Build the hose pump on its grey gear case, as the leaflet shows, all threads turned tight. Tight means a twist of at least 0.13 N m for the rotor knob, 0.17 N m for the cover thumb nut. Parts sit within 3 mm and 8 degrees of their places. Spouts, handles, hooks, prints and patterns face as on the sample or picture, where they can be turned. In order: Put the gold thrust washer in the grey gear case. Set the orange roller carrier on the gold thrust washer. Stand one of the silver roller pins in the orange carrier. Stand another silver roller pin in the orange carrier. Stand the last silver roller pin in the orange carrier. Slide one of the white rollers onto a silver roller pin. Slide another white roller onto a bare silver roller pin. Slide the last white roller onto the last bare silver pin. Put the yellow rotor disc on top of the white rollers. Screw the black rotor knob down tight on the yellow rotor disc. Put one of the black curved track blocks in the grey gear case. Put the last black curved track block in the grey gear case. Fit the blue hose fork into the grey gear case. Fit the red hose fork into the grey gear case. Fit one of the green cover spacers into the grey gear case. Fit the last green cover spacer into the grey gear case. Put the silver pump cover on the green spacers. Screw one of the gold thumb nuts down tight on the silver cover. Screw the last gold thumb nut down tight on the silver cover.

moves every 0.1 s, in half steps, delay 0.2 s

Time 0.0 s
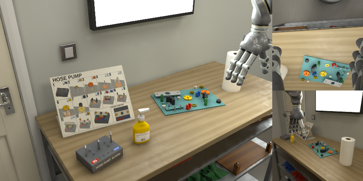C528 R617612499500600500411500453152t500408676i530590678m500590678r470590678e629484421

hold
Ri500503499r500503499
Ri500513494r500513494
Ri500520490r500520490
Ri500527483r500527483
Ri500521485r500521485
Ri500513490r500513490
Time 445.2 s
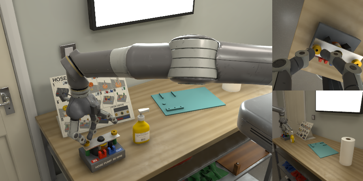C528 R453647439500600500550500587010t500482676i530624657m500516678r470625657e530552383

R498500501500394500500
R498500499500394500500e502474522
R498498499500394500500
R499498498500394500500
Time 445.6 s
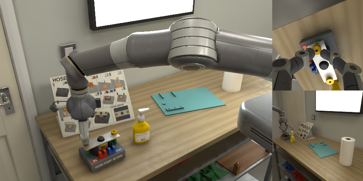C528 R452647439500600500471500596010t500482676i530624657m500516678r470625657e530545388

R499498498500394500500e501476527
R499498498500394500500
R499500498500394500500
R501500498499394498500e502480531
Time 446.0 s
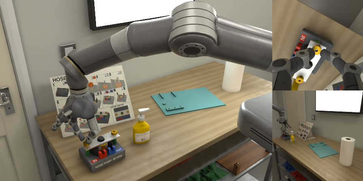C528 R452647439500600500410500544010t500482676i530624657m500516678r470625656e531539394

R501498498499394498500
R501500498500418500500
R500504500500456500500
R502506499500484500500
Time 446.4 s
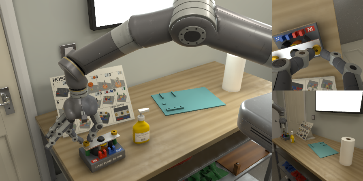C528 R452647438501600500407501464010t500482676i530624657m500516678r470625656e532534401

hold
hold
R500498500
Rt500501500m500499500
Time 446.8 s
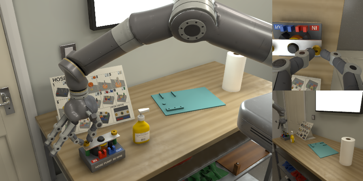C528 R452648438500600500416500445010t500482676i530624657m500516678r470625656e532533403

R500500500500502500500t500505500m500495500
R500502500500506500500
R501502502500512500500t500505500m500495500
R501500502500516500500t500505500m500495500e499506490
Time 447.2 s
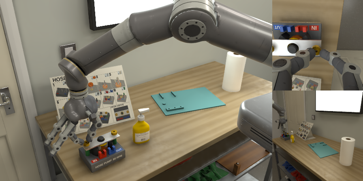C528 R452648438500600500416500446005t500484676i530624657m500513678r470625656e532533403

R501500502500542500500t500501500m500499500
R501502502500580500500t500505498i500498502m500491496r500497503
R501502502500602500500t500510495i500493506m500484492r500493506e496522470
R501502502500608500500t500513493m500479489r500493506
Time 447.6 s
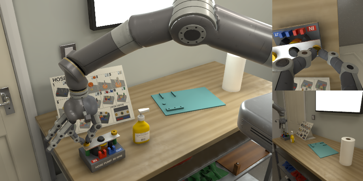C528 R452648438500600500405500470001t500487676i530624657m500511679r470625657e532534401

R502502501500608500500i500492506r500492506
R502502501500608500500i500492506r500492506e497528468
R502502501500608500500i500492506r500492506
R504502501502608499500i500492505r500492505
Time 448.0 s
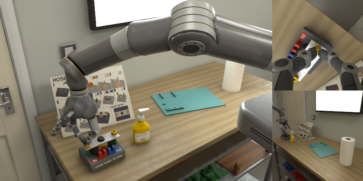C528 R452648439500600499413500550001t500487676i530616664m500511678r470616664e531539395

R504502501502608499500i500492505r500492505e498532469
R504502499500608500500i500492505r500492505
R504502499499608498500i500492504r500492505
R504502499499608498500r500493504e498540476
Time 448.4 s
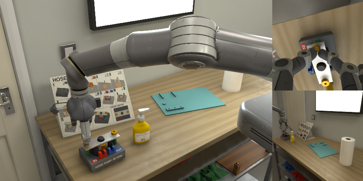C528 R452648439500600500479500598001t500486676i530606671m500511678r470606670e530545388

R503502497500606500500
R503502497500608500500i500495502
R503502497500608500500
R501500498500604500500e499540482
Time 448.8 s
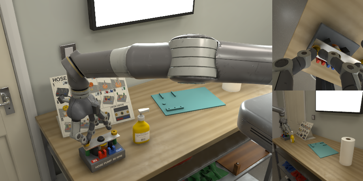C528 R453648439500600500558500582001t500486676i530599674m500511678r470599675e530553383

R501500496500602500500r500498500
R501500496500602500500
R501500496500602500500r500498501
R499500496500604500500e500542492
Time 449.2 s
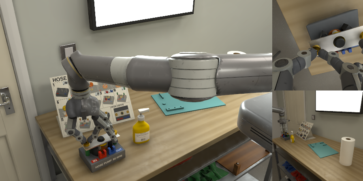C528 R453648438500600500599500515001t500486676i530595676m500511678r470597675e530561379

R499500496498604501500
R499500498498602501500
R498500499500588500500
R499500498500550500500
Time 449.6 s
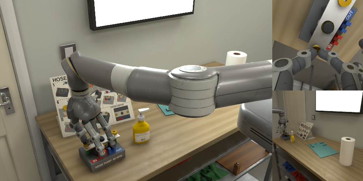C528 R453648438500600500580500440001t500486676i530595676m500511678r470596676e530569377

R500500500500516500500
hold
hold
R500498500500496500500t500513494i500501500m500480490e502528499
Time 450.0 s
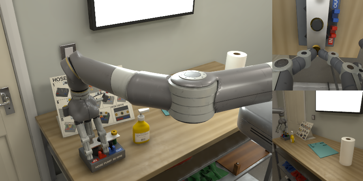C528 R453648438500600500556500417001t500486676i530595676m500511678r470596676e530572376

R500494500500490500500t500508497i500510495m500487494r500509495e500526500
R500494500500486500500t500500499i500520489m500498498r500521487
R500494500498478501500t500496500i500524485m500504500r500521487
R501494502500448500500t500496500i500517488m500505500r500518487
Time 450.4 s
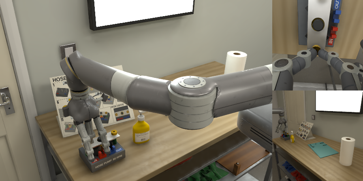C528 R453648438501600500560500420001t500486676i530601673m500511678r470601674e530576376

R503498503500416500500i500510491r500511491
R503500503500402500500i500505495r500507494e502468499
R503498503500400500500
R501500502500402500500i500503497e498472507
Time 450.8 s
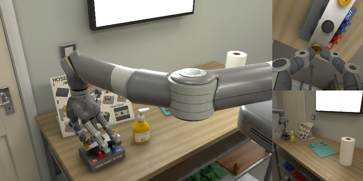C528 R453647438500600500590500457009t500483676i530620661m500515678r470622659e530571377

R501500502500402500500
R501500502500402500500i500503497
R499498502500402500500i500506494e497468513
R499498502500402500500i500507494
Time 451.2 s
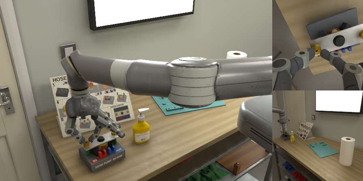C528 R453648438500600500595500531010t500482676i530618663m500516678r470625657e530564378

R501500502500400500500e499470513
R500498500500400500500i500504497
R498500501500402500500i500503497
R496498501500402500500e499472519
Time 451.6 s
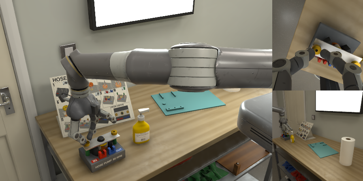C528 R453648439500600500547500588010t500482676i530623659m500516678r470625657e530556381

R498498501500402500500
R498500499500402500500
R500500500500402500500e499474521
R500498500500400500500
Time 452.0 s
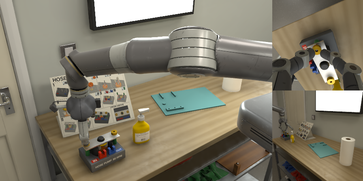C528 R452647439500600500473500596010t500482676i530625657m500516678r470625657e530550385

R499498498500400500500
R499498498500402500500e500476525
R499500498500408500500
R499502498500438500500
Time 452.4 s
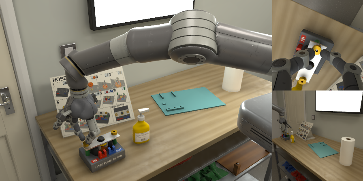C528 R452647439500600500414500551010t500482676i530625657m500516678r470625657e531543390

R500504500500472500500
R501504502500492500500
hold
hold
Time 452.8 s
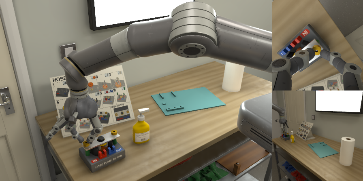C528 R452648438500600500401500514010t500482676i530625657m500516678r470625657e531540394

R500502500500504500500t500504500m500495500
R500504500500508500500t500505500
R500502500500512500500t500505500m500495500
R500504500500522500500t500506500m500494500
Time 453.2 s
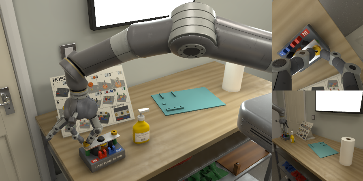C528 R452648438500600500401500516007t500483676i530625657m500514678r470625657e531540394

R501504502500554500500t500506500e497520482
R503504503500588500500t500503499m500495498
R502506501500602500500t500508496i500495505m500487494r500495505
R502506501500604500500t500513493i500493506m500479489r500493506e497532474
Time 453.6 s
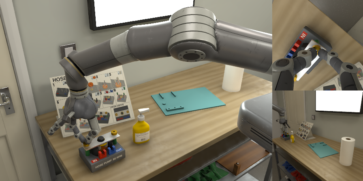C528 R452648439500600500407500536000t500487677i530625657m500510679r470625657e530542392

R504506501500604500500t500515492i500493506m500477487r500493506
R504506499500604500500i500492506r500492506
R504504499500604500500i500492506r500492506e498538476
R504504499499604498500i500492506r500492506
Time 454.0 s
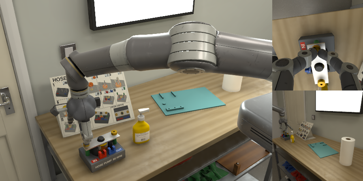C528 R452648439500600500468500595000t500487676i530618663m500510678r470618663e530548387

R504504499499604498500i500492505r500492505
R504504499500604500500i500492505m500476488r500492505e501538479
R503504497500606500500t500515493i500493504r500493504
R503504497500606500500i500493504r500493504
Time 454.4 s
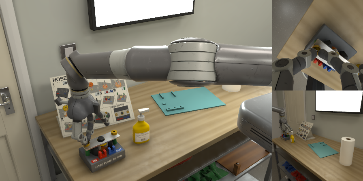C528 R453648439500600500543500590001t500487676i530608670m500511678r470608670e530555383

R501504498500604500500e502536485
R501504496500604500500i500495502r500496502
R501504496500606500500e501538489
R501504496500598500500i500497501r500497501
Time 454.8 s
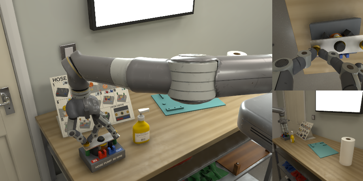C528 R453648439500600500594500533001t500487676i530600674m500511679r470600674e530562379

R501504496500560500500i500497501
R499504496498522501500i500497501r500497501
hold
R500500500500498500500
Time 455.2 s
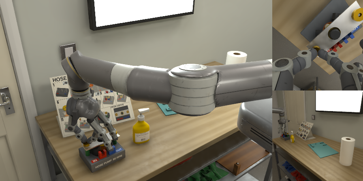C528 R453648439500600501598500478000t500487676i530596676m500510678r470597675e530568377

hold
hold
hold
hold
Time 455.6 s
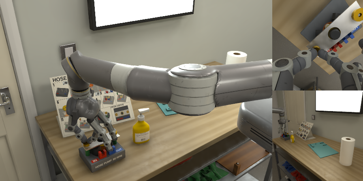C528 R453648439500600501598500479000t500487676i530595676m500510678r470595676e530568377

R497496497t500513494i500502499m500479489r500501499
R493494498500494500500t500503497i500512494m500492494r500512494
R493494496498460501500t500491499i500519490m500508498r500520488
R495494497499424502500t500485501i500523486m500514500r500522486
R498494499501408502500t500485502i500518487m500514501r500518487e501466504
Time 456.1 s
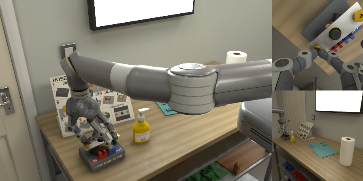C528 R453648439501600501599499485000t500488675i530602673m500512678r470602673e530568378

R502498501500404500500t500491501i500511491m500509501
R502500501500404500500m500503500e500470508
R501500502500406500500i500505496r500502498
R500500500500404500500
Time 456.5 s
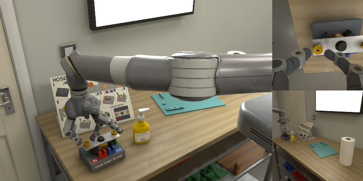C528 R452647438500600500585500553029t500474676i530621660m500525678r470623658e530561379

R500498500500404500500i500502498e501470512
R502498499500404500500
R502500499500404500500
R500500500500406500500e501472518
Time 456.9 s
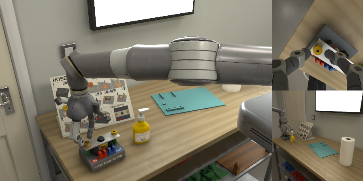C528 R452648438500600500527500596029t500473676i530625657m500525678r470624657e530554382

R500498500500406500500
R500498500502406499500
R501500502502412499500e501478518
R502512499500446500500
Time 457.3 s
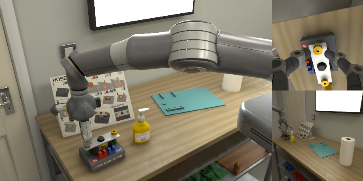C528 R452648438500600500456500590029t500473676i530625657m500525678r470625657e530547386

R500522500500482500500
R500516500
hold
hold
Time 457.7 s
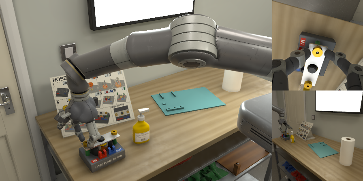C528 R452651438500600501428500570029t500473676i530625657m500525678r470625657e530545389

R502502499t500504500m500496500
R500506500t500505500m500495500
R500506500500508500500t500505500
R502504499500516500500t500505500m500496500
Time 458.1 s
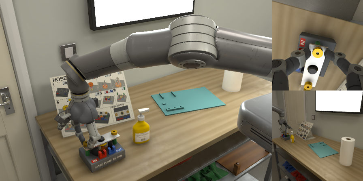C528 R452651438500600501429499570026t500474676i530625657m500523678r470625657e530545389

R502504499500526500500t500500499m500496500
R500504500498534501500t500501500m500501500
R502504499498536499500t500510496i500497503m500486495r500497503
R502504501499536498500t500521492i500493506m500472487r500493506e497520490
